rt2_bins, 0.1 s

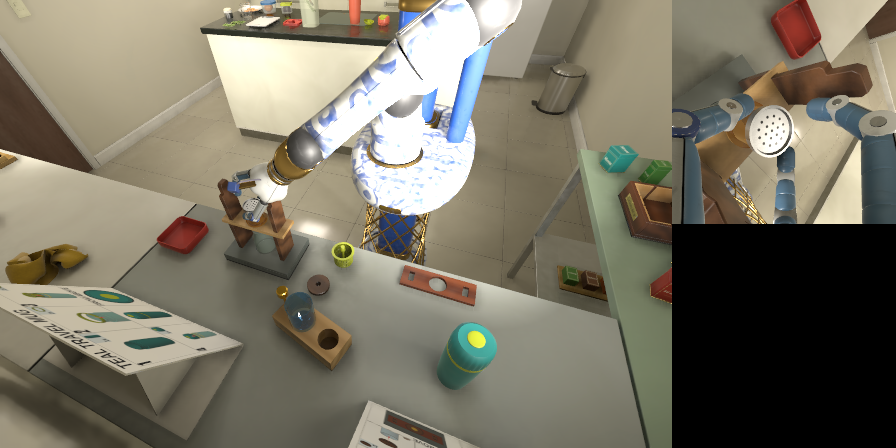R 393 -271 198, 2 -71 -71, -87 -36 33, 53, tips 0 -37 147, 26 15 145, -31 20 147. Base. Camera 799 148 679, -62 -29 -73, -37 93 -5

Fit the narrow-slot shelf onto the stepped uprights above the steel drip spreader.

0 128 128 128 128 128 128 148 128 129 128 128 128 128 128 127 128 128 128 128
